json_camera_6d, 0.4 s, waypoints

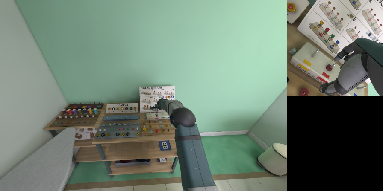R 126 176 972, -4 85 53, 0 -53 85, 42, tips 15 9 124, 15 88 126, 7 44 74. Camera 764, 0 -85 -52
{"arm": {"position": [0.126, 0.176, 0.972], "rotation": [-0.999, -0.035, -0.022, 0.000, -0.531, 0.848], "gripper": 0.042, "thumb": [0.015, 0.009, 0.124], "index": [0.015, 0.088, 0.126], "middle": [0.007, 0.044, 0.074]}}

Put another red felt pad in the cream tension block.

{"arm": {"position": [0.116, 0.235, 0.956], "rotation": [-0.998, 0.031, -0.063, -0.070, -0.521, 0.851], "gripper": 0.027, "thumb": [0.015, 0.017, 0.125], "index": [0.015, 0.076, 0.126], "middle": [0.007, 0.044, 0.074]}}
